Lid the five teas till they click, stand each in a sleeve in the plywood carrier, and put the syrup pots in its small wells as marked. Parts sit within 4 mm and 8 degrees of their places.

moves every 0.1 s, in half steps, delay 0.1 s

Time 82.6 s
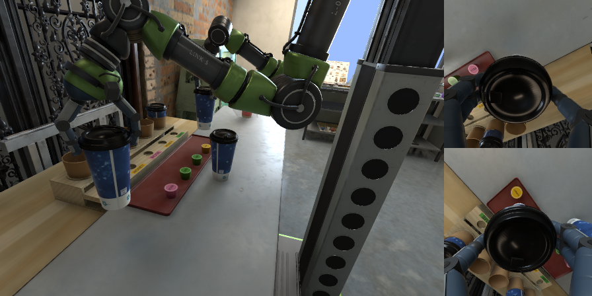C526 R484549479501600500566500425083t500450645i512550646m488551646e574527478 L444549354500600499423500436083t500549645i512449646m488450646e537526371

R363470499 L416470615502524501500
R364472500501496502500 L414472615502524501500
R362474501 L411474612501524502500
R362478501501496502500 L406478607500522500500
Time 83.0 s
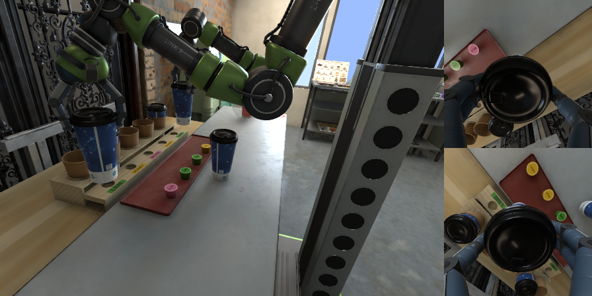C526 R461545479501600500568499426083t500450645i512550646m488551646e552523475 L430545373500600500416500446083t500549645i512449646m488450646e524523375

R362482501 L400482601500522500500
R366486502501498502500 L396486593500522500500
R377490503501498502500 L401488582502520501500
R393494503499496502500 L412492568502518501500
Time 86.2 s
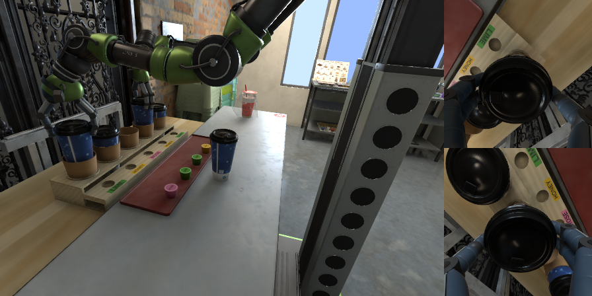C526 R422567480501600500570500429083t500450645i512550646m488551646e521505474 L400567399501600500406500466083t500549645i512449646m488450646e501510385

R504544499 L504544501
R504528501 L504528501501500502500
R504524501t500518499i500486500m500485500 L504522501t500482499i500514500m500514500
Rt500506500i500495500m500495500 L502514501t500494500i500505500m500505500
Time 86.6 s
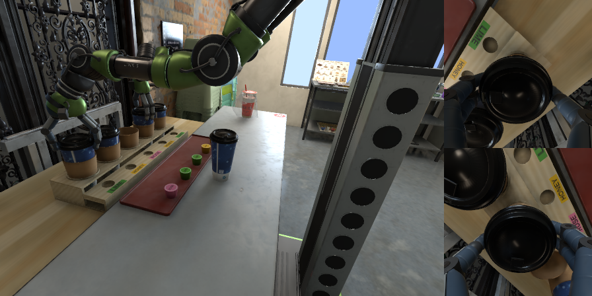C526 R422576480500600500570500429083t500450645i512550646m488550646e520504474 L400576399500600500406500466083t500549645i512449646m488450646e501510385

Rt500499500i500501500m500501500 Lt500501500i500499500m500499500
Rt500498500i500502500m500502500 Lt500502500i500498500m500498500
Rt500498500i500503500m500503500 L504498499t500503500i500498500m500498500
Rt500497500i500503500m500503500 Lt500503500i500497500m500497500
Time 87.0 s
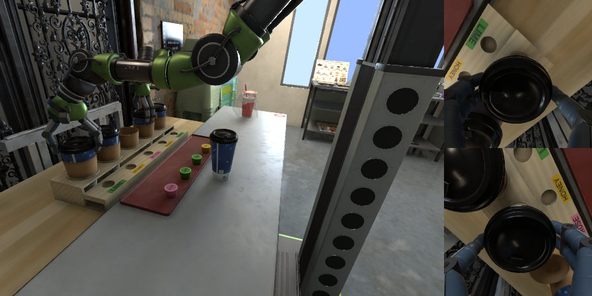C526 R422578480500600500570500429088t500448645i512552646m488553646e520504474 L400578399500600500406500466088t500552645i512447646m488447646e500509385

Rt500489500i500511500m500510500 Lt500511500i500490500m500490500
Rt500491500i500508500m500510500 Lt500509500i500490500
Rt500494500m500506500 Lt500506500i500496500m500496500
Rm500500501
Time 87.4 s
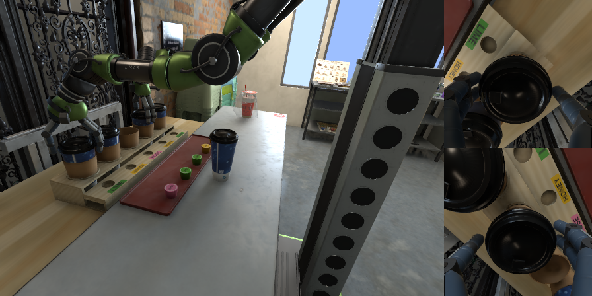C526 R423578480500600500570500429105t500439645i512561646m488562646e520504474 L400578399500600500406500466105t500561645i512438646m488439646e500509385

hold
Rm500498500 Li500501500
Rt500501501
hold
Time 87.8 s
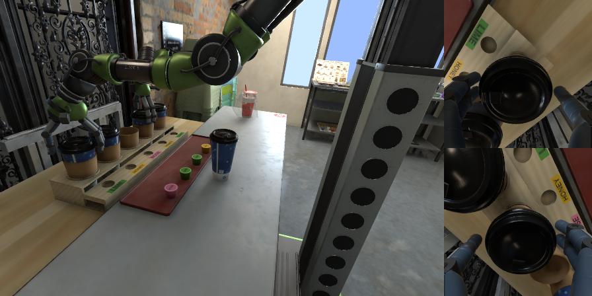C526 R423578480500600500570500429107t500437645i512561646m488562647e520504474 L400578399500600500406500466107t500563645i512438646m488439646e500509385

hold
R502492499 L502482501
R502482499 L504464501
R502462499 L509430502
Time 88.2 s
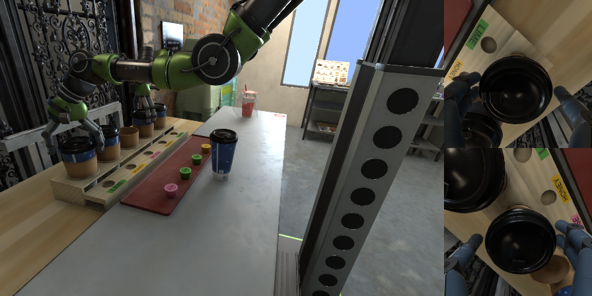C526 R423578480500600500570500429106t500438646i512561646m488561646e520504474 L400578399500600500406500466107t500563645i512439646m488439646e500509385

R504444499 L522408505
R515428500 L557416512
R529424501500502500500t500503499i500495500m500495500 L598440518
R555442504500506500500t500511499i500487500m500487500 L628468524
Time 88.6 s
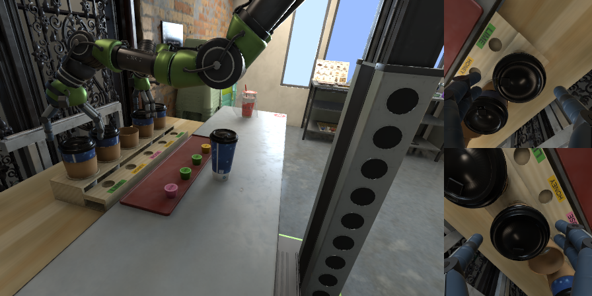C526 R423571480500600500570500429106t500438646i512561646m488561646e522505474 L402566400499600500406499466107t500563645i512439646m488439646e504512385

R581466508500510500500t500511499i500487500m500487500 L643480527
R598486512500510500500t500512500i500487500m500487500 L648486528
R602496512500510500500t500513500i500487500m500487500 L648488528
R604500512499510498500t500513500i500487500m500487500 L646488528
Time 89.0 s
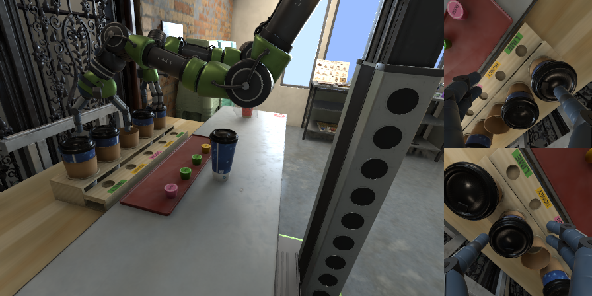C526 R433564481499600500567500426080t500450645i512548646m488547646e532513475 L423562404499600500406499466107t500563645i512439646m488439646e521521383

R604502512499512498500t500502500i500498500m500498500 L646490528
R604500512499512498500t500509499i500493499m500493499 L646490528
R604500512500512500500t500502500i500499500m500499500 L648490528
R604500512500512500500t500509499i500493499m500493499 L648490528
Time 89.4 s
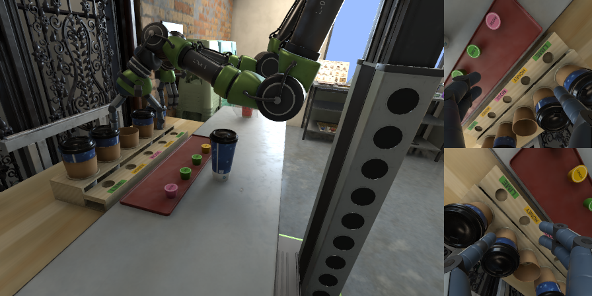C526 R449564483500600500563500422060t500460645i512538646m488538646e546520476 L446560408499600500406499466107t500563645i512439646m488439646e539526379

R604500512500512500500t500501501i500498501m500498501 L648490528
R604500512499512498500t500508499i500494500m500494500 L647492526
R604502512501512498500t500499501i500500501m500501501 L645492526
R602502511501510498500 L645494526
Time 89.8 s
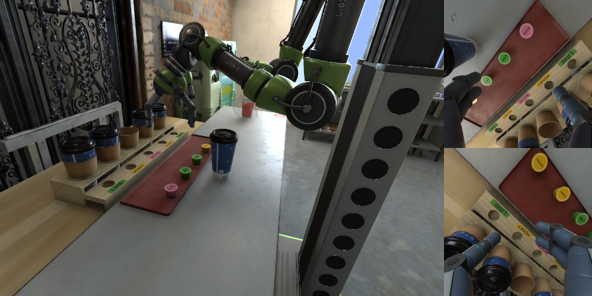C526 R464564485499600500558500419050t500466645i512534646m488533646e561525477 L466558412499600500406499466107t500563645i512439646m488439646e554528372

R602500511502510499500 L645494526
R593500509500510500500m500501500 L641496527
R583500509500510500500i500501500 L635496525
R562500507 L608498519
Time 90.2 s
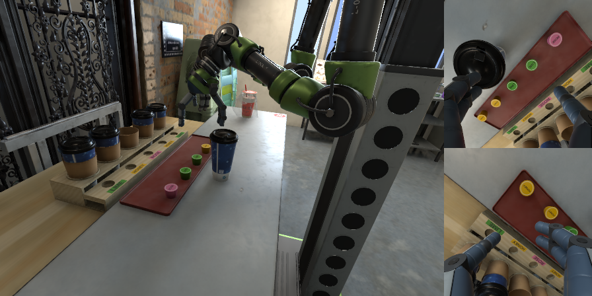C526 R482564487499600500552501415051t500466646i512533647m488534647e575527478 L491557417499600500406499466107t500563645i512439646m488439646e564527362

R543500505499504498500 L580498514
R523500502 L546500509
R513500501499502498500 L524500504
hold
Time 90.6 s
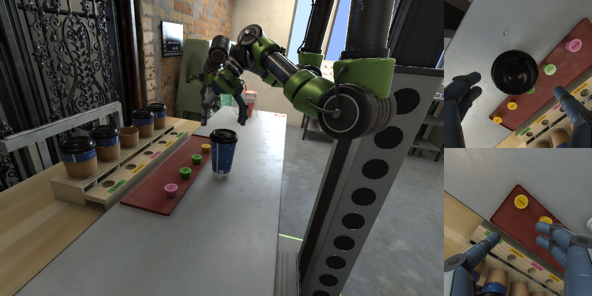C526 R490564488500600500550500413051t500465646i512534647m488534647e582528479 L506557420499600500406499466107t500563645i512439646m488439646e565525354

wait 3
L502500499
hold
R499500498 L500502500
hold
